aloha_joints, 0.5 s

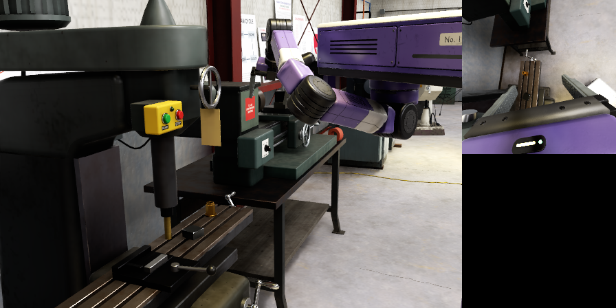R joints -111 101 49 114 63 90 17, 616 295 534, 51 -8 -86, -46 -87 -19, 110. Torso joints 505. Camera -884 973 720, 92 -33 -23, -34 -94 -3
[-1.943, 1.762, 0.862, 1.987, 1.101, 1.568, 0.295, 1.00, 0.505]

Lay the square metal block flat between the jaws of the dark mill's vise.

[-1.940, 1.771, 0.857, 1.974, 1.094, 1.574, 0.298, 1.00, 0.451]
